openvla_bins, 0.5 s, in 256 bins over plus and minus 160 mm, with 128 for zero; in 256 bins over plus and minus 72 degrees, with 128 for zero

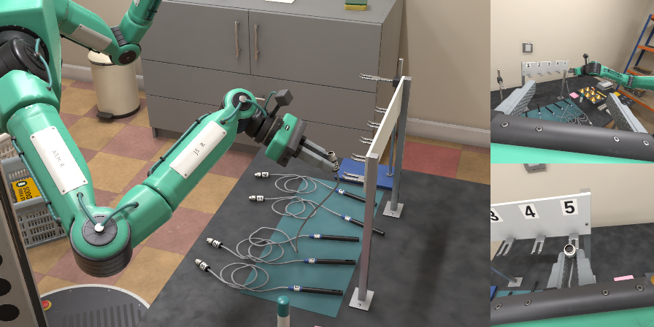R 165 0 1303, 87 49 2, -28 52 -81, 15. L -108 -473 1651, 47 54 -70, -89 27 -38, 110. Camera 1052, -4 -83 -56

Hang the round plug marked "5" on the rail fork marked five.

150 132 120 136 115 147 0 128 128 128 128 128 128 255
